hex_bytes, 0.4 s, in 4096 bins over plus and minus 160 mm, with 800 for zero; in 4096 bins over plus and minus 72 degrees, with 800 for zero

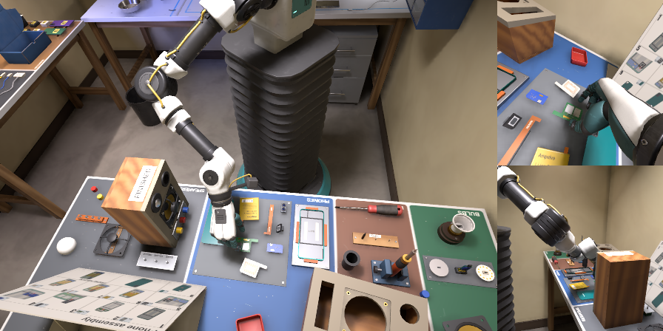R -99 813 322, 25 97 -4, -15 0 -99, 27, tips 15 17 125, 15 74 125, 6 44 74, -10 40 66, -21 39 60. Base. Camera 867, -7 81 59, 100 9 0

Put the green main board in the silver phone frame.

7DF7FF879800800800E7A8078A27D980E7597D58007FD7EA8007FE7F37FF8067F3800800800
